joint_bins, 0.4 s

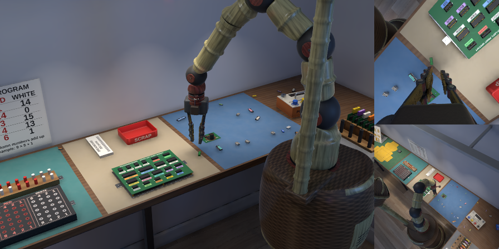R joints -9 11 33 104 0 32 -114, 514 80 70, 0 0 -100, 84 55 0, 22. Torso joints 246. Base. Camera -520 1213 990, 60 -63 -49, -73 -69 -1

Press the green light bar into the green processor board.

122 124 135 137 131 115 126 43 128 128 128 128
